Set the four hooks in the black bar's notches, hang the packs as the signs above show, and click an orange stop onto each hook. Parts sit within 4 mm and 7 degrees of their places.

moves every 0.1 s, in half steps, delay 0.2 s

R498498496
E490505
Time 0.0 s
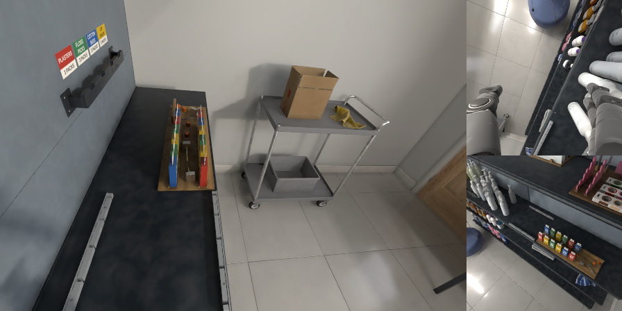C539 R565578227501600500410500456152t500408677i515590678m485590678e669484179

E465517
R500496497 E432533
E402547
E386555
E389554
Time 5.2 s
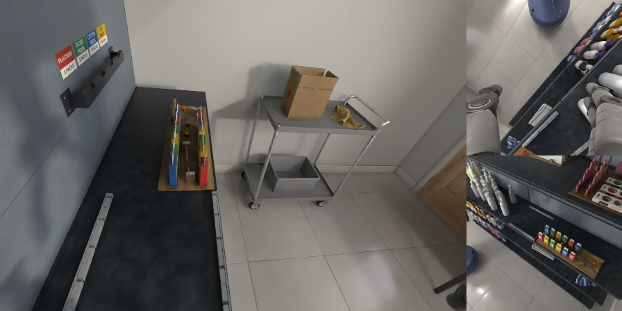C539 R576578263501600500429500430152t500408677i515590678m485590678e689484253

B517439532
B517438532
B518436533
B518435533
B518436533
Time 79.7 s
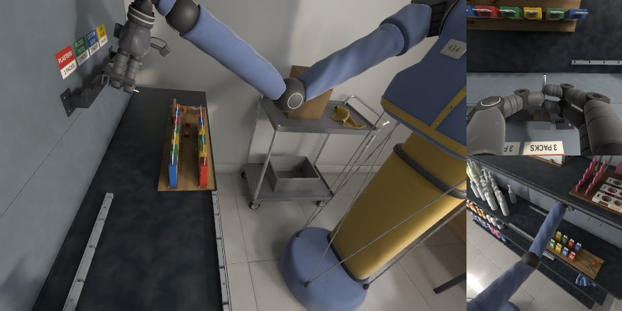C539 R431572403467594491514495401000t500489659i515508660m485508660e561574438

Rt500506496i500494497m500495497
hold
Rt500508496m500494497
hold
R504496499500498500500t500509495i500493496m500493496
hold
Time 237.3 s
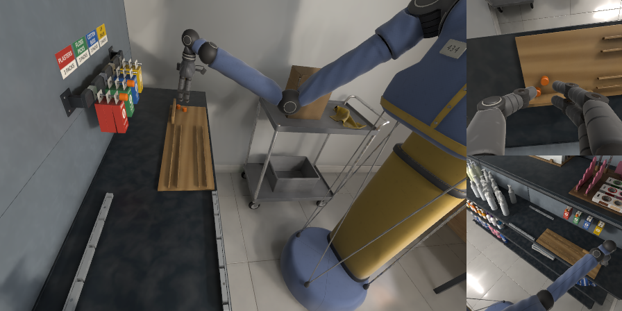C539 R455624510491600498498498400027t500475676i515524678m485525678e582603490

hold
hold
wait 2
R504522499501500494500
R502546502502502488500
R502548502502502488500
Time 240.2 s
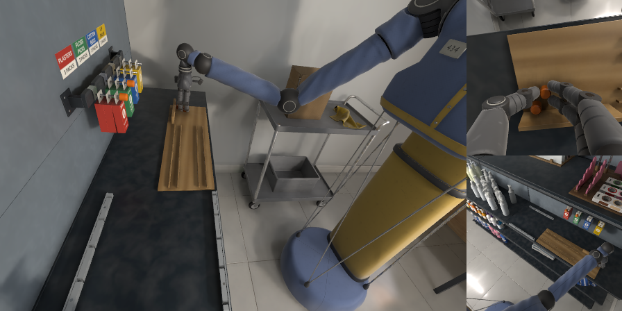C539 R455638510500600500497500400012t500481676i515515678m485517678e582602491

R502460500t500510496i500493497m500491497
R503442495t500511496i500492497e484484511
R503434491501498504500i500491497m500490497e487486508
R501440480501498520500t500512496e511510490
R499444458501498542500t500511496e547544464
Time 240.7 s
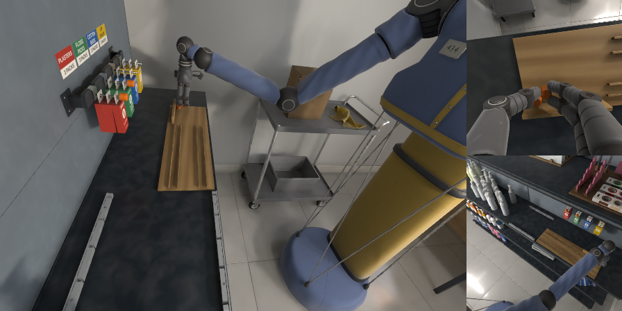C539 R455630510499600500497500400009t500483676i515514677m485516677e580601492

R498450439503496556500t500512495m500490496e570566446
R498452436504498560500t500513494i500489496m500488495
R497454434504498562500t500515493i500488495m500486494
R495454432502498564500t500516493i500487495
R492450428500498563500
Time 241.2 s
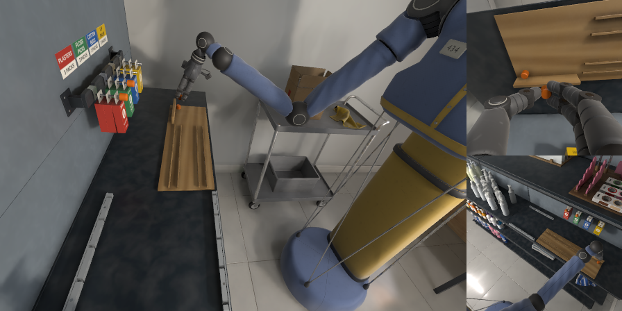C539 R453616497457590502499501400008t500484676i515514677m485516678e594613482

R491444420498496563500e581538390
R490438414496492561500e576528405
R489434409492486560500e560518423
R485432407491480556500e539506429
R481434406492476552500e518498436
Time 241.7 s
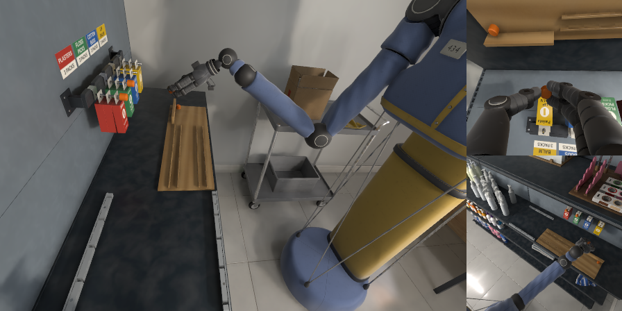C539 R449600477416554497504500400008t500484676i515513677m485516677e616625458

R466436416492478552500e499492460
R445444438493482554500e483488484
R441458463494490548500e473488498
R456476481495496531500e474490504
R476486492497498519500e483494505
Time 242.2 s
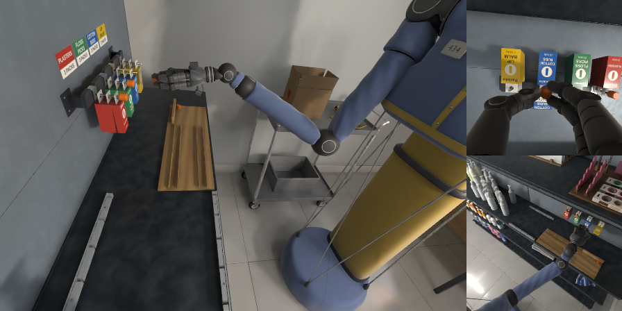C539 R438582456403510479521500402008t500484676i515513677m485516677e620624445

R493490495t500513494i500490496m500488495
Rt500510496i500492497m500490496
R502496498
R502498498500500502500
hold
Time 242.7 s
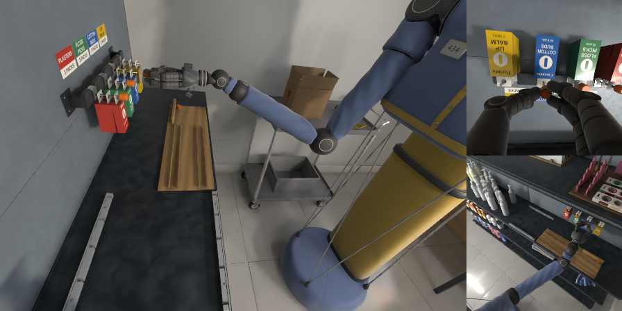C539 R433580455402498478522500402008t500484676i515514677m485516677e617623445

R502498500
hold
hold
R489494498
R475492496
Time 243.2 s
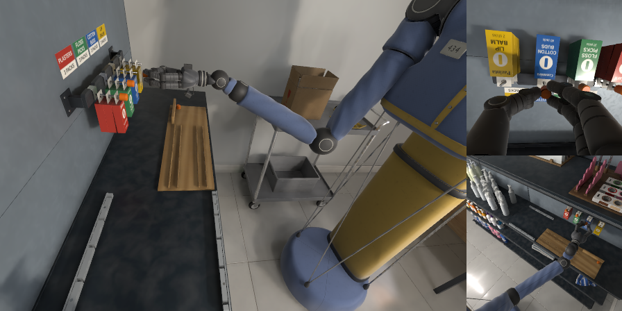C539 R433580455402498478522501402008t500483676i515514677m485516677e617623445

R473492496500500498500
R481494497
R485494496
R487494494
R487496496t500512495m500488496e480490499
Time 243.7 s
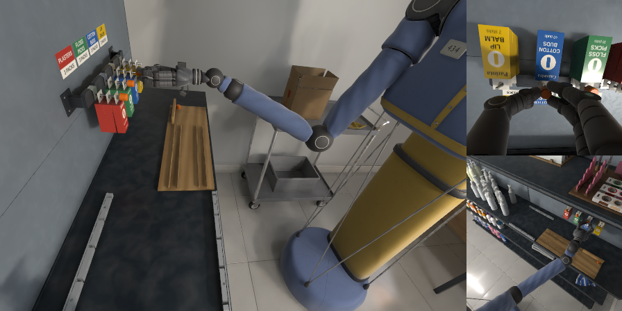C539 R427580454402498478522500402008t500483676i515514677m485516677e612621447

R487496496t500510496i500493497m500490496e482490499
Rt500511496i500492497m500489496e486492500
R493496497t500512495i500490496m500487495
Rt500514494i500488496m500486495
Rt500515493i500488495m500485494
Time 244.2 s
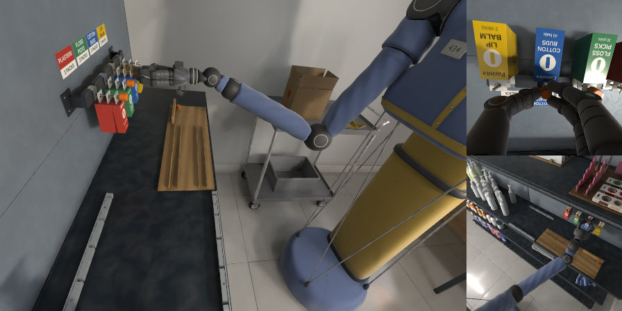C539 R425579454402498478522500402008t500484675i515514677m485516677e609620447

Rt500515494
R496496499
R504496499
R512496500
R512496498
